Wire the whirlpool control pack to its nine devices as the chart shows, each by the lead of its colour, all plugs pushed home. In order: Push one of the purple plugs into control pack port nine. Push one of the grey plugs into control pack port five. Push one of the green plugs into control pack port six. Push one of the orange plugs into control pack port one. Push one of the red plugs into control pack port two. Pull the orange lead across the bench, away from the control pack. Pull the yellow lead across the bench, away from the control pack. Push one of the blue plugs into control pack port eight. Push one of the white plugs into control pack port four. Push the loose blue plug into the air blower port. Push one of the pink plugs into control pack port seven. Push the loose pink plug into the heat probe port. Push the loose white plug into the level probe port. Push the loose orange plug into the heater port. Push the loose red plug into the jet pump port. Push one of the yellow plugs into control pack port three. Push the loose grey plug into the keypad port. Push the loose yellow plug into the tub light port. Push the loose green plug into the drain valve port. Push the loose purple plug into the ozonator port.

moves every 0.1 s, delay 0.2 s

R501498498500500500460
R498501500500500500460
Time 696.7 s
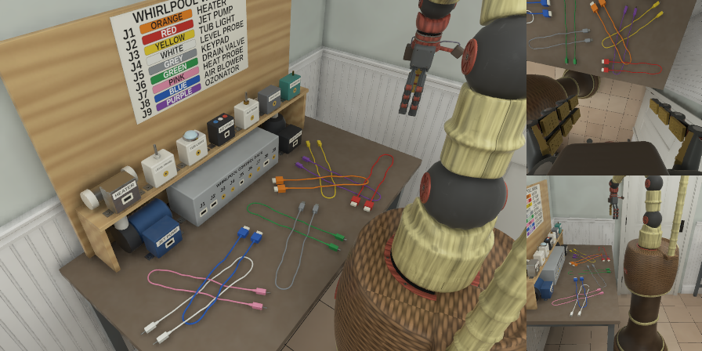C540 R606635494500600500541500591132e591506408

R494506504500501500460
R487515510500502500500
R480524516500502500460
R472534521500504500460
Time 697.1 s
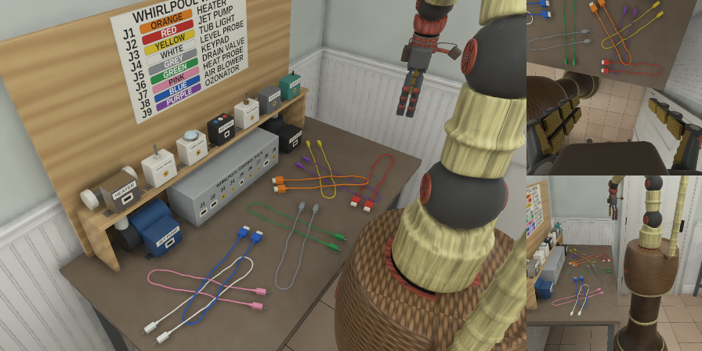C540 R602640497500600500543500590118e590508411

R466540525501505500460
R463543527501506501460
R463544528501507501460
R463544528501508501460
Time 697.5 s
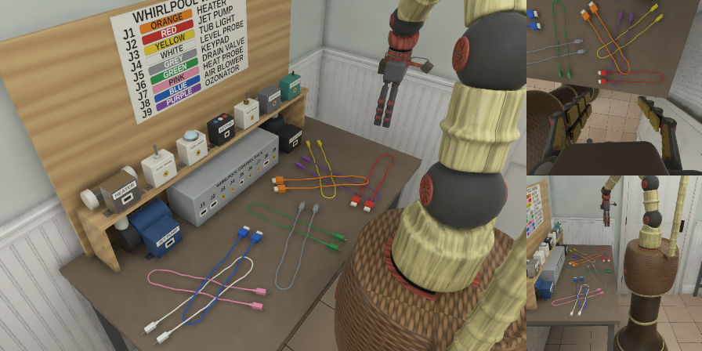C540 R589657508500600499549501587084e586516427

R463545528502508500460
R463544528502508500460
R463544528501508501461
R463544529501508501500
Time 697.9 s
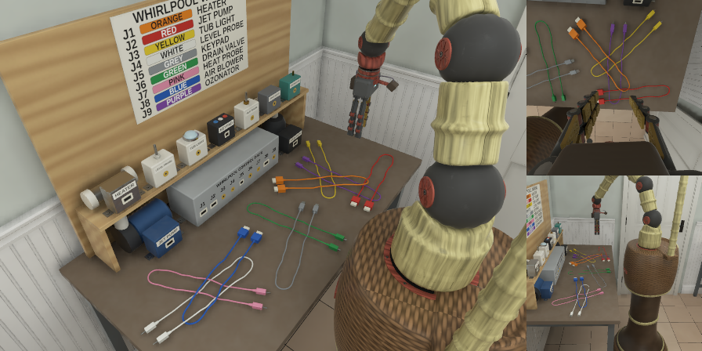C540 R575673519501600499558500582054e579530443

R463544529502508501500
R462544529502508501500
R462544528502507501500
R463541526501506501500
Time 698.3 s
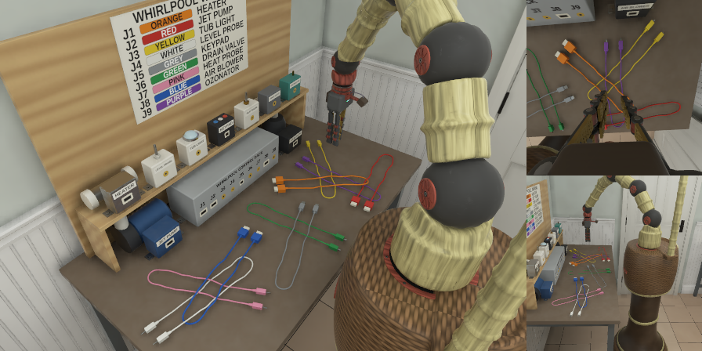C540 R558695533500600499568501574024e570548458

R466537524501505501500
R469529520502504501500
R472521514502503500500
R476516508
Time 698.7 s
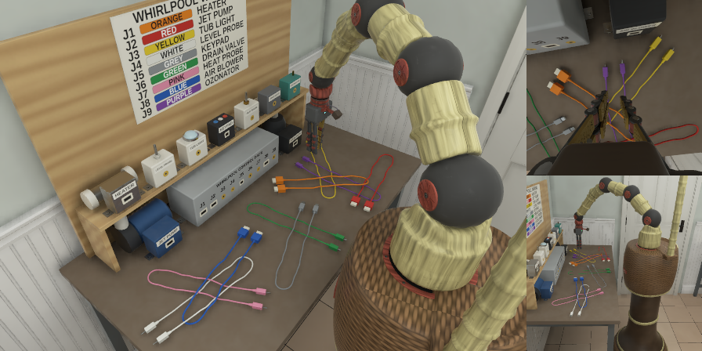C540 R546709542500600499572501569024e562567467

R482517503
R490518499501500501500
R497514499
R501508499
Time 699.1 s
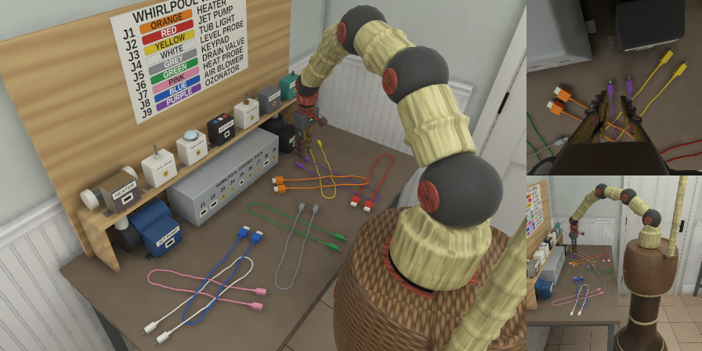C540 R537717544501600500573500568024e557575469

hold
hold
R500497499
hold
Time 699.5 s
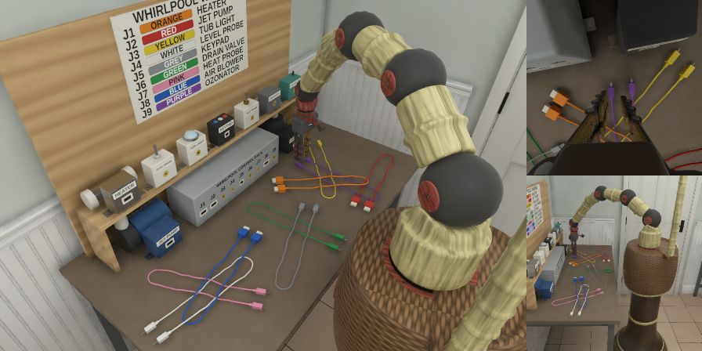C540 R538719544500600500573500568024e557577469

hold
hold
R501496498
hold
hold
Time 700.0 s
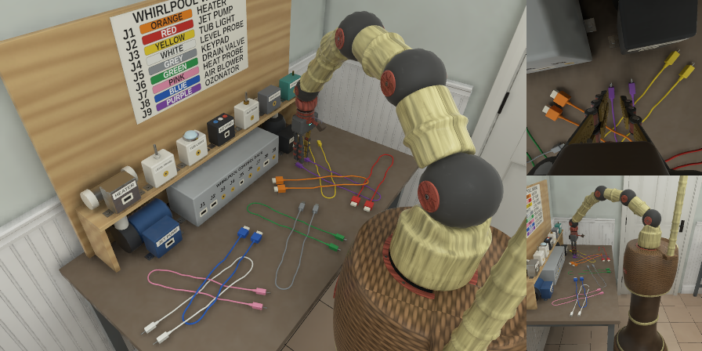C540 R537719544500600500573500568024e557577469

hold
hold
R500504496
R499510493
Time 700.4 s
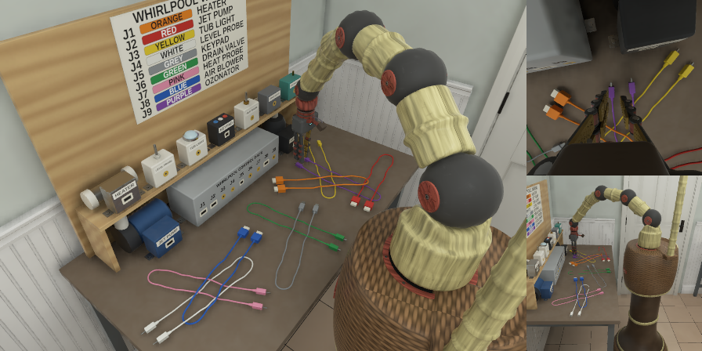C540 R538719544500600500573500568024e557577469

R499516493
R500516497500499500500
R501515498
R501512498
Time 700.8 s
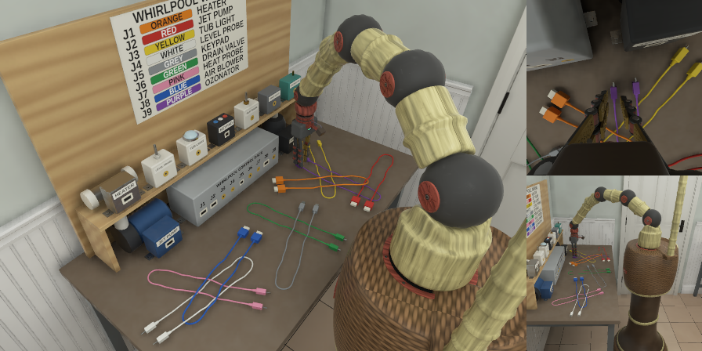C540 R537725542500600500573500569024e556581470

R500506499
R500503499
hold
hold
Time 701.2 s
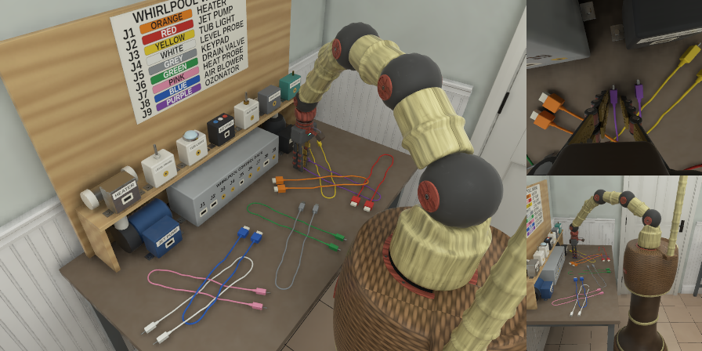C540 R537729543500600500572500569024e556584471

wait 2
R501499498500500500490
R501500498500500500490
R501500498500500500490
R501499498
R501493498
R500484498500500500480
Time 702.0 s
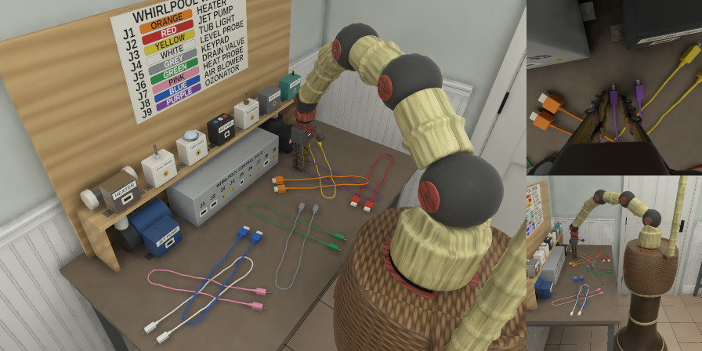C540 R537729542500600500572500569020e556584471

R498470499
R496463496500499500500
R488462491500496500500
R480470486500493500500
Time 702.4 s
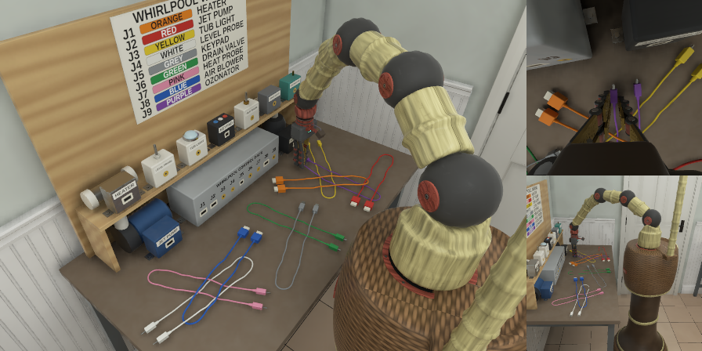C540 R537722542500600500572500569013e556576469

R473483486500492500500
R471495489499493500500
R475507495499495500500
R481514502
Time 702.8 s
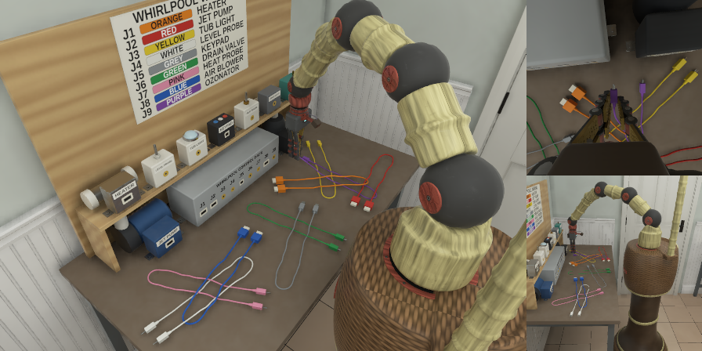C540 R526713537500600500565500576013e551570465

R489515503
R493509504
R496502502
R497499501
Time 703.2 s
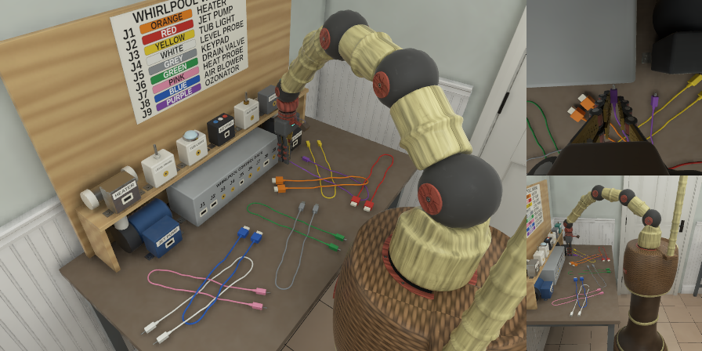C540 R521718539501600499563500577012e547577466

R497497501
R498498500
hold
hold
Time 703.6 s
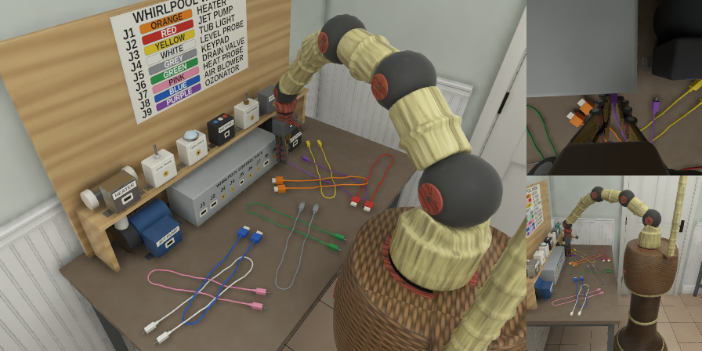C540 R519719540500600500563500577012e547578466

hold
R498498497501499500500
R496499495
R496499495
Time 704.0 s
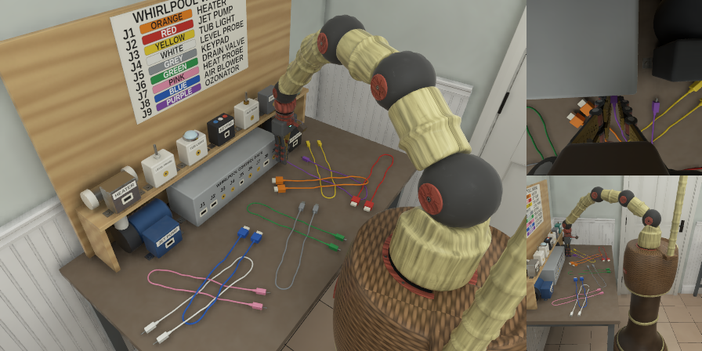C540 R519719540500600500563500578012e546578466

hold
R499498500
R498498501
R497498501
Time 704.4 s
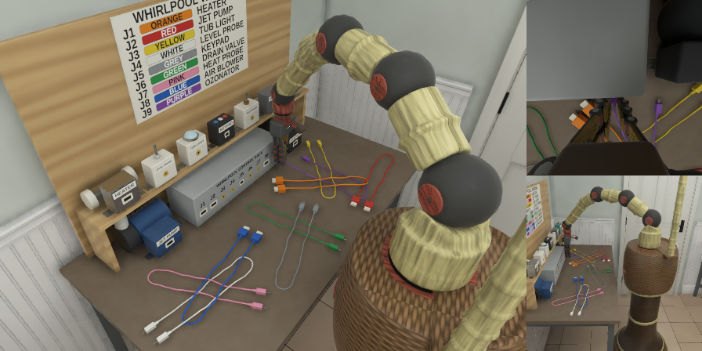C540 R517719539500600500563499578012e545578466

R497497501
R496498502
R495498503
R494498504501500500500
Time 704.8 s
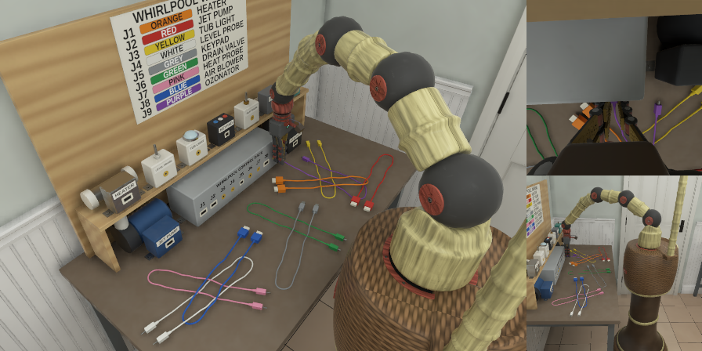C540 R516719540501600500563500578012e545579466

R493497505
R492497506
R491497507
hold
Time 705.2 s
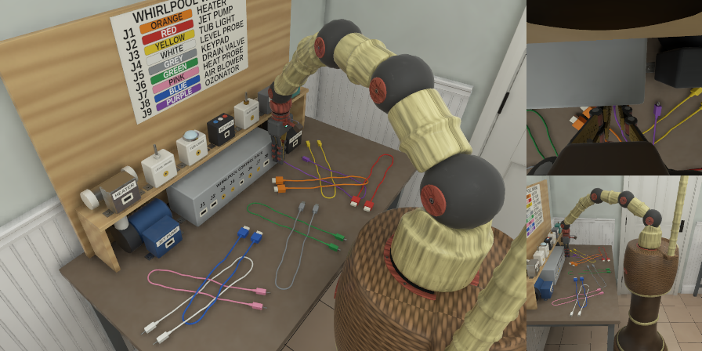C540 R515719541501600500563499578012e544581466

hold
R496498502
R499498501
R500499500
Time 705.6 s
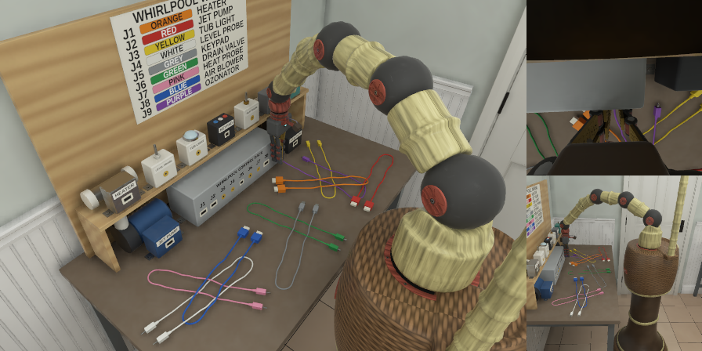C540 R515719541502600500563499578012e544582467

R501499499
hold
hold
R500499499500500500514
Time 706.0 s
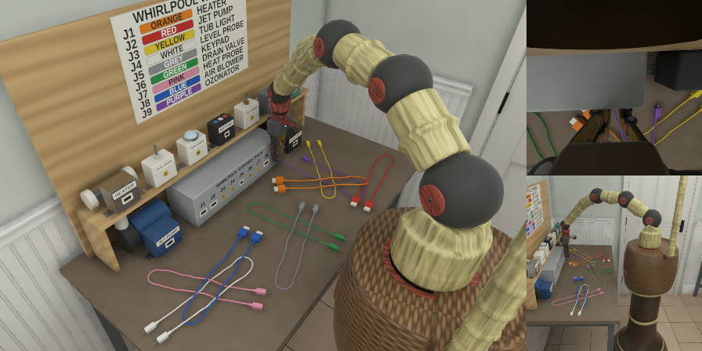C540 R515719541501600501562499578012e544580466

hold
hold
hold
hold
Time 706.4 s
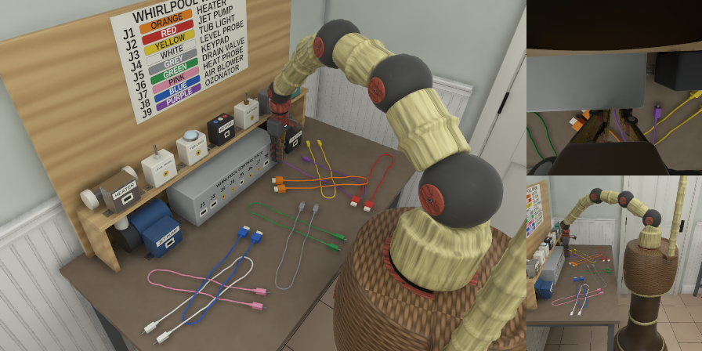C540 R515719541501600500562499578018e544581466

hold
R502496498
R501490498
R501484496
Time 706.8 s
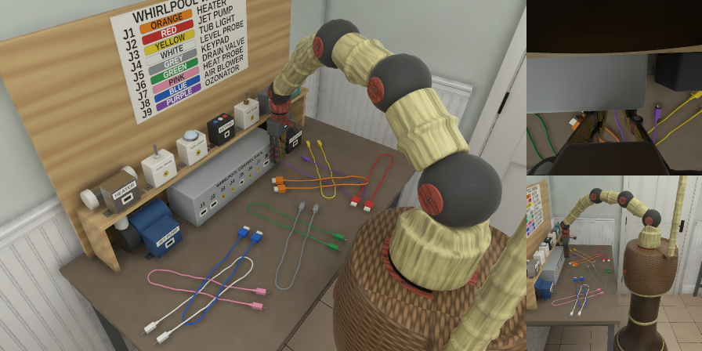C540 R515719541501600500562499578027e544580466

R504482487500503500500
R508486474500508500500
R511490463500517500500
R513494456500525500500
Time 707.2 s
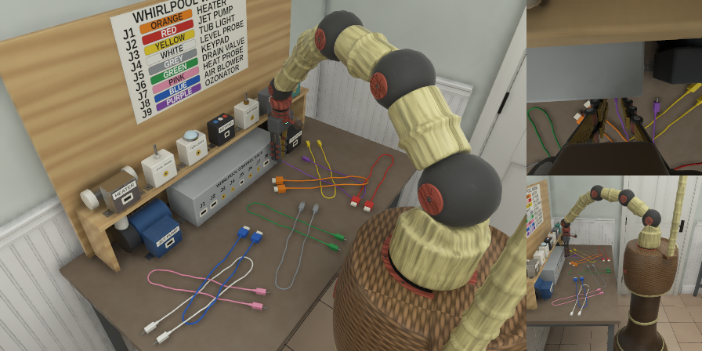C540 R516714536501600501566499575027e545572463

R515497451499531500500
R515498451499534501500
R514498452499536501500
R514499453499537500500
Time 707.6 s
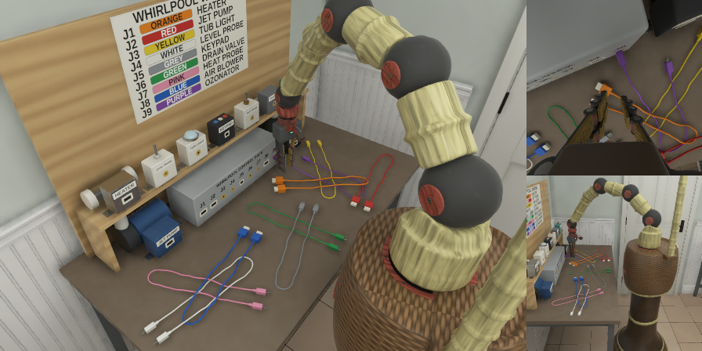C540 R522713515500600501593500536027e547560456

R514498452499536500500
R514498453499534500500
R513500455499529500500
R512504459500524500500
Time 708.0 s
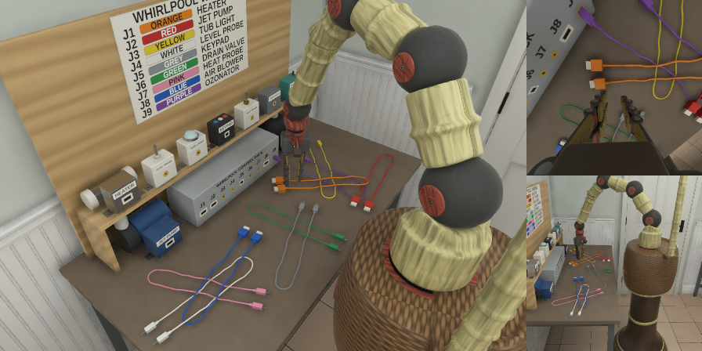C540 R528713496500600501599500487027e548551450

R510509466500516500500
R508512475499509500500
R505514486499504500500
R502511494
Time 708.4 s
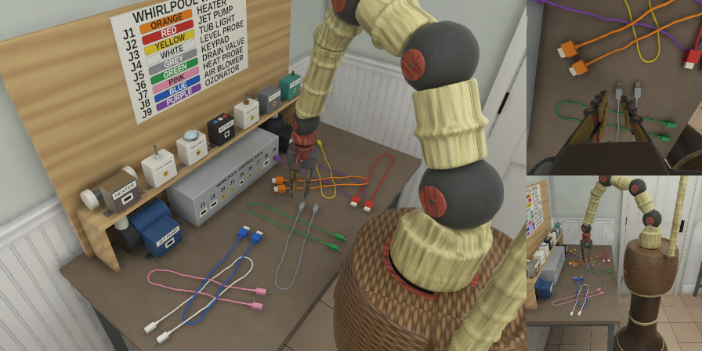C540 R531717484500600500594500467027e548550446

R501506498
R500501498
hold
hold
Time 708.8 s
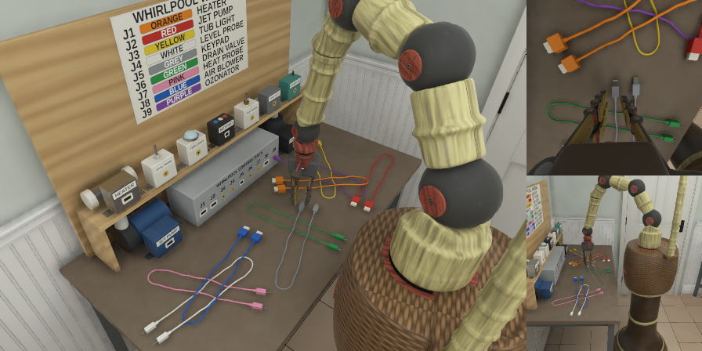C540 R531720484500600500594500466027e548552448

R502503499500501500500
R502510498500503500500
R502515498
R501515499500501500500
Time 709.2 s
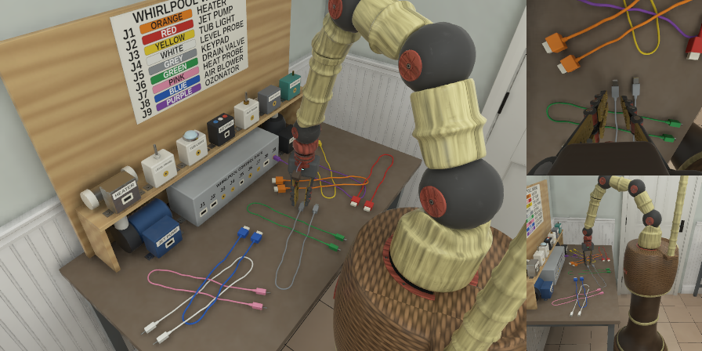C540 R532723483500600500593500464027e547554449

R501513499
R501510499
R501506498
R501503498
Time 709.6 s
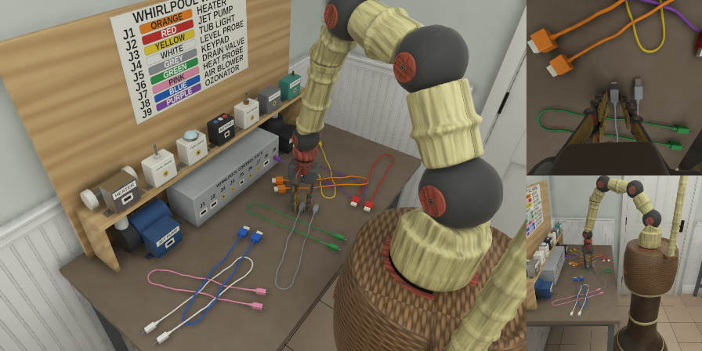C540 R532729483500600500593500464027e546559451

hold
hold
R500501499500500500490
R500501499500500500490
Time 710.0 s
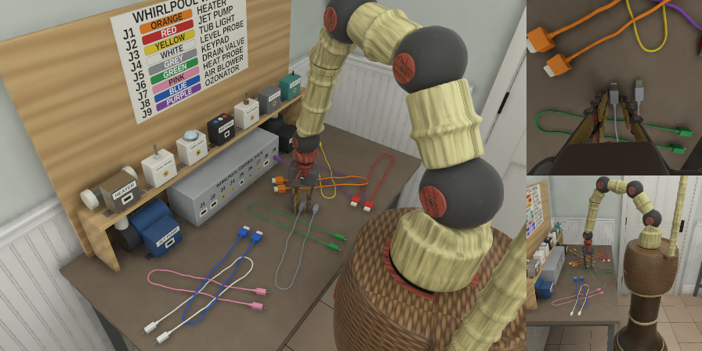C540 R532729483500600500593500464027e546560451

R501501499500500500490
hold
hold
R500501498500500500475
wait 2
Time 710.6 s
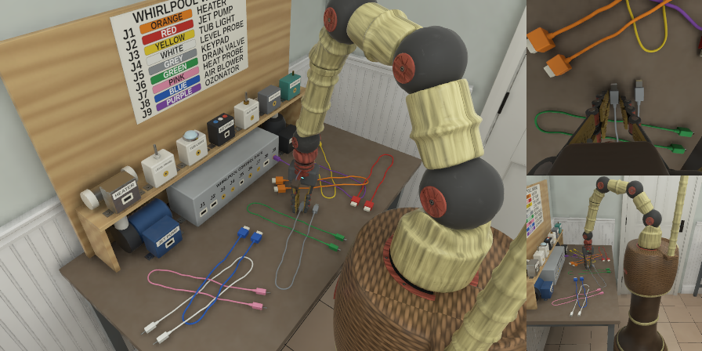C540 R532729483500600500593500464017e546560451

hold
hold
hold
hold
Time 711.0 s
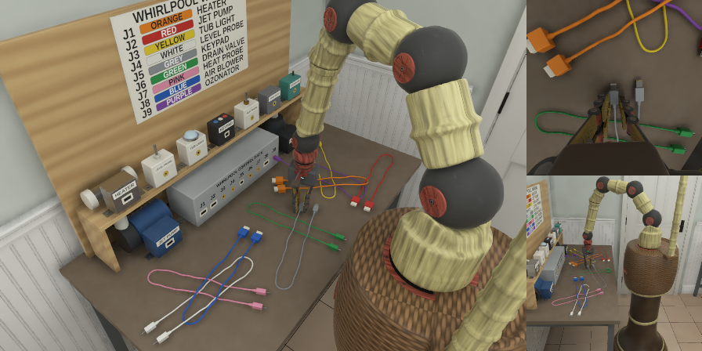C540 R532729483500600500593500464016e546560451

R501496498
R501487498
R500476499
R498467500500499500500
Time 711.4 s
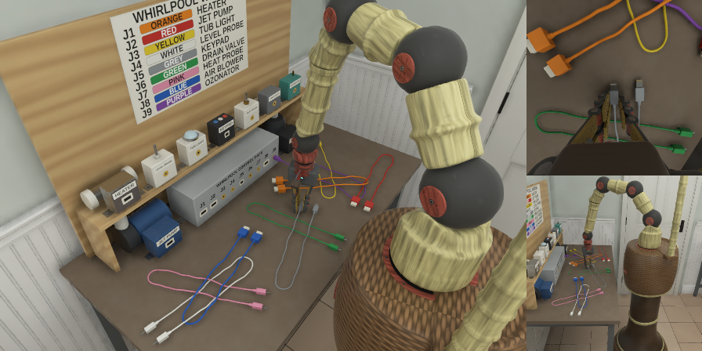C540 R532729483500600500593500464015e546559451

R491466502500493500500
R480471505500483500500
R470480509500473500500
R464488511499466500500
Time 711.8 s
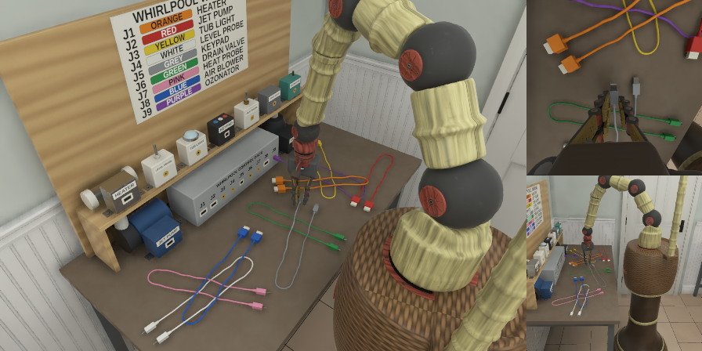C540 R528715484500600501597501474015e546550445

R462492512499461500500
R463494511500459500500
R463494511501459501500
R464495511501460501500
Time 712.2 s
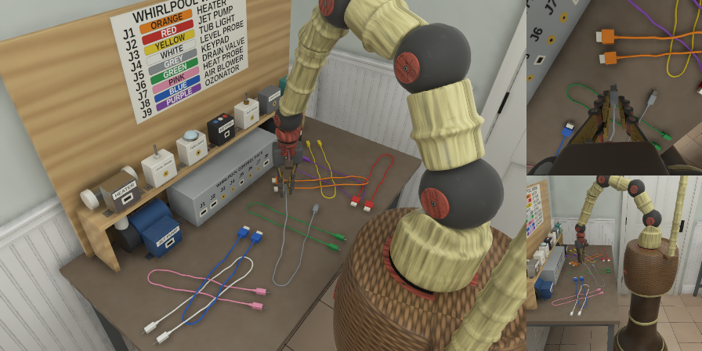C540 R513712490501600499596500527015e539551444

R464498512500464501500
R466502512500469500500
R470508512500478501500
R476513511501489501500
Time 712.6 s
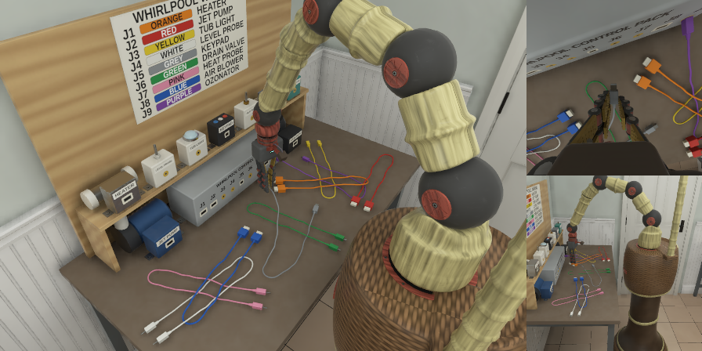C540 R498712495501600499570500571015e532556445

R484514508
R490511505501499501500
R494506503
R497502502
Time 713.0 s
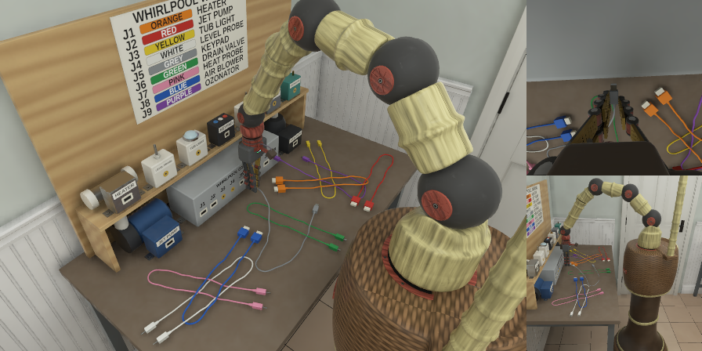C540 R490717499500600500563500578015e527564447

R497498502
R498498501
hold
R500499499
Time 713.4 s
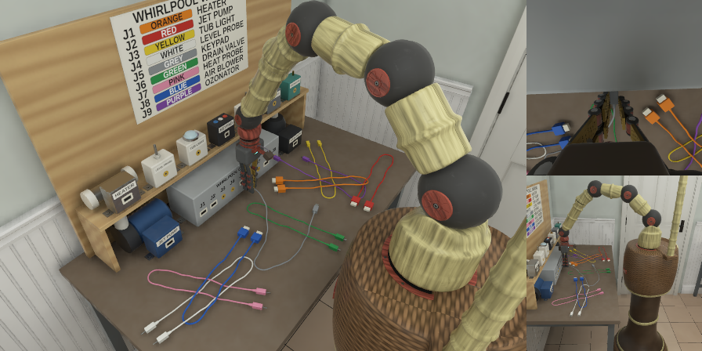C540 R488719501500600500562500578015e526566448

hold
hold
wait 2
R500497500501499499500
R500497501
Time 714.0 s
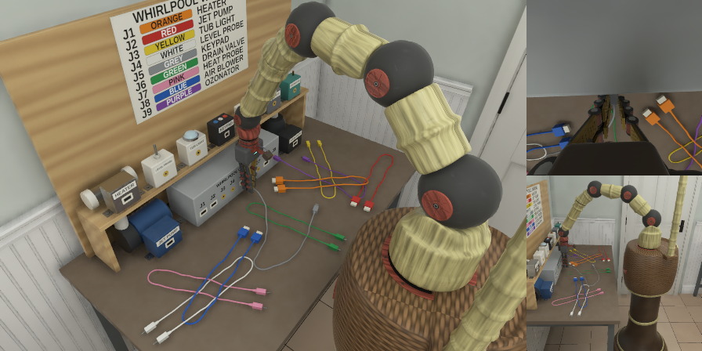C540 R488719501500600500562500578015e526566448

R499498501
R498499501
R497498501
R497497502
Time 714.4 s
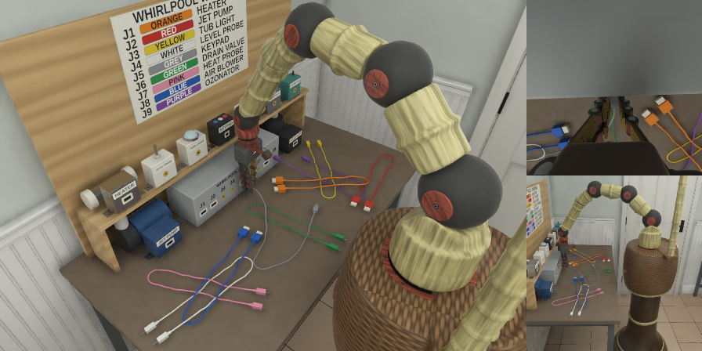C540 R487719502501600501562499579015e526567448

R497497502
R495497503
R494497504
R493496505
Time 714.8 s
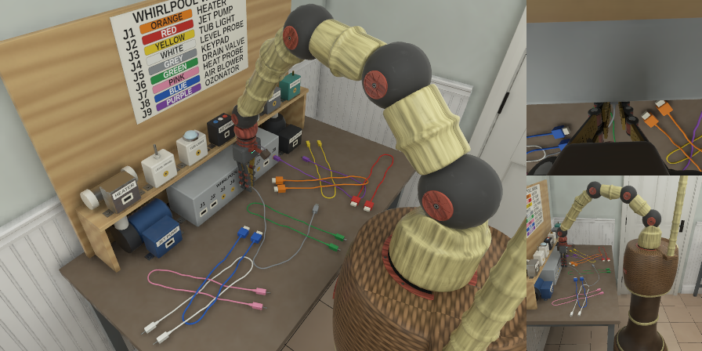C540 R486719503501600500562499579015e525567448

R493496506
R491496507
R491496507
R493496505
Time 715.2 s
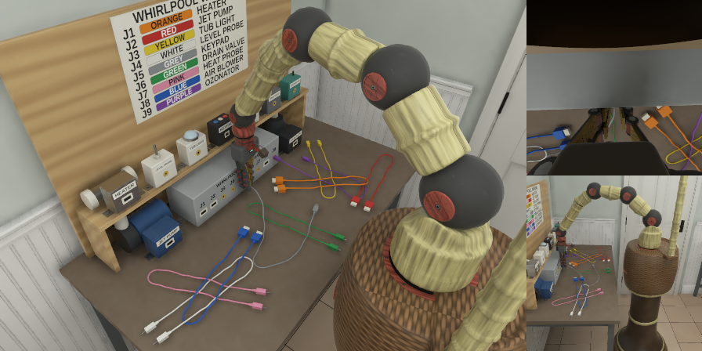C540 R485719504502600500562499579015e524569449

hold
R497497502
R500498500
R502498499
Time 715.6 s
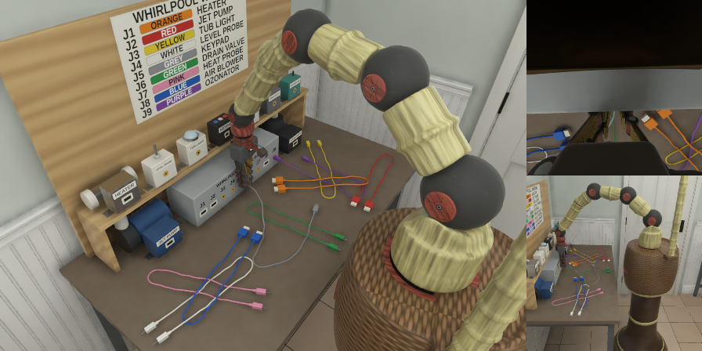C540 R485719504501600500562499579015e524570449

R502498498
R502498498
hold
R502498498
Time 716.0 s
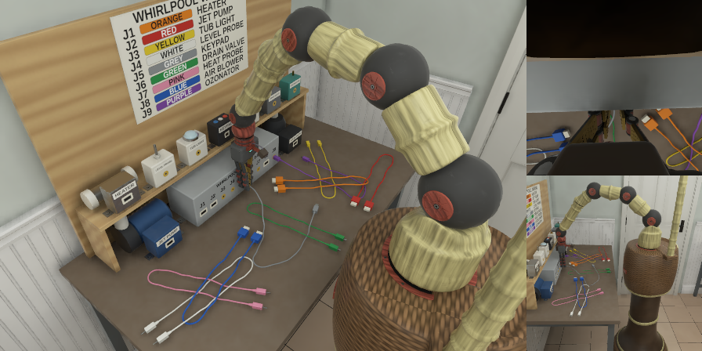C540 R485719504501600501562499579015e525568448

hold
R502498498500500500511
hold
hold
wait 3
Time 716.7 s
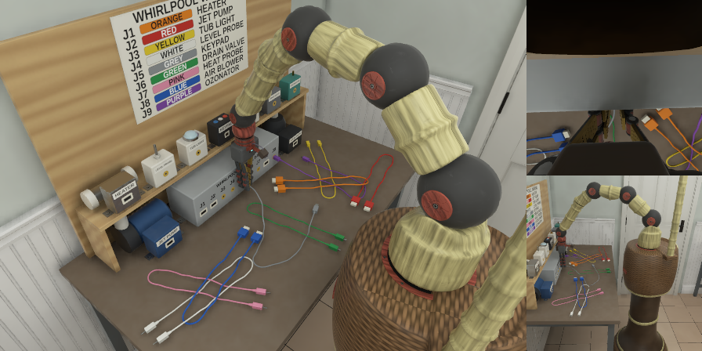C540 R485719504500600501562499579017e525568448

hold
hold
hold
R500491498
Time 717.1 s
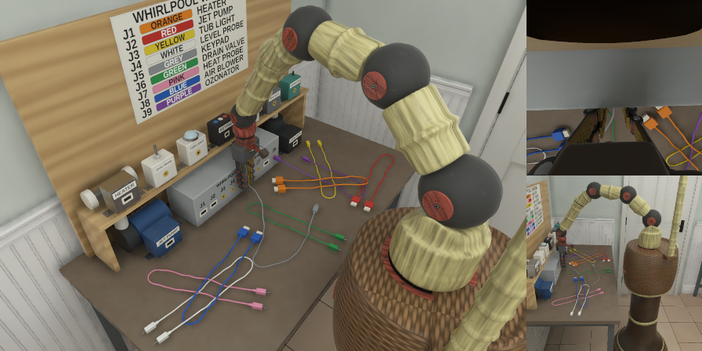C540 R485719504501600501562499579027e525568448

R502484497500501500500
R508482491500505500500
R518486483500512500500
R526491477500521500500
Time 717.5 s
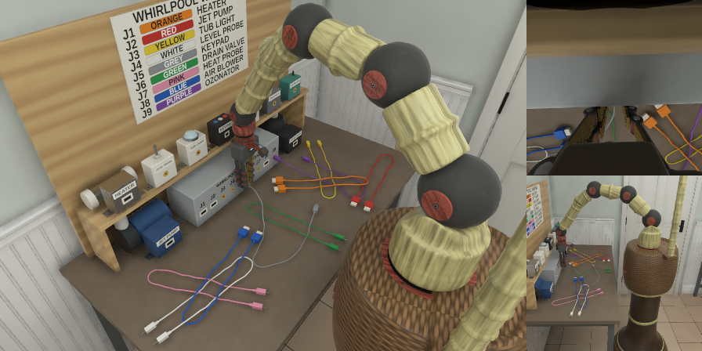C540 R485715503501600501563499578027e526564447

R530494473500529500500
R532498470500536500500
R532498470500540500500
R531499471499542499500
